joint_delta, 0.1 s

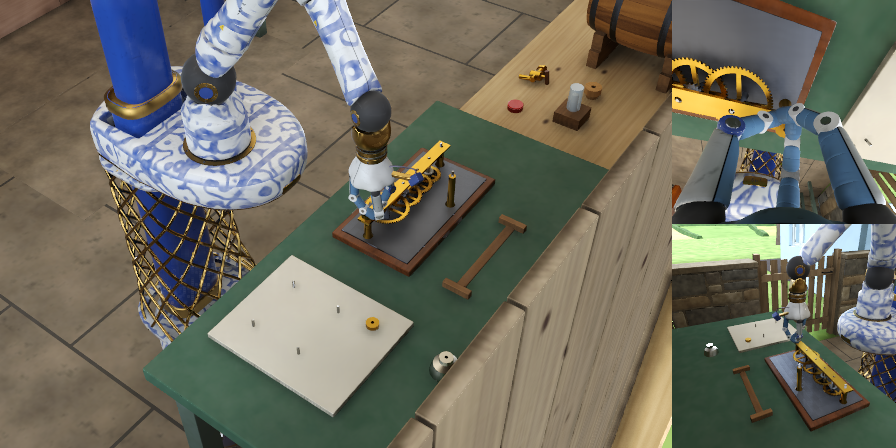R joints -37 28 -40 119 26 41 85, 454 25 907, 1 -1 -100, -26 -97 0, 6, tips 0 -9 143, 8 -8 140, 10 6 136. Torso joints 532. Base. Camera 1177 -971 2094, -45 55 -70, 79 61 -4

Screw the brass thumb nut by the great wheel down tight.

R485501480510513504565513t500521488i473497484m506484490 B500500500
